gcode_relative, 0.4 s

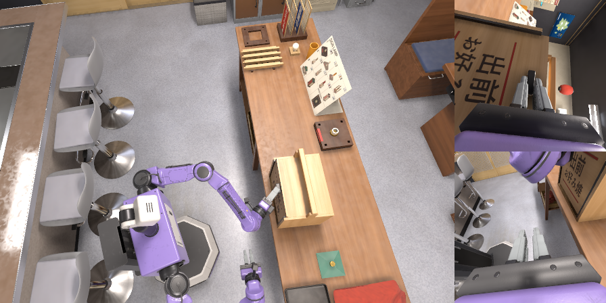R 405 -235 161, 22 82 -52, 97 -26 0, 16. L 652 -22 245, 88 47 0, 0 0 100, 16. Base. Camera 328 -304 1602, 12 39 -91, 93 -38 -4

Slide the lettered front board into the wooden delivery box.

T2 G91 G1 X-0.1 Y-0.3 Z-1.2 A0.0 B0.0 C0.0 S0.1
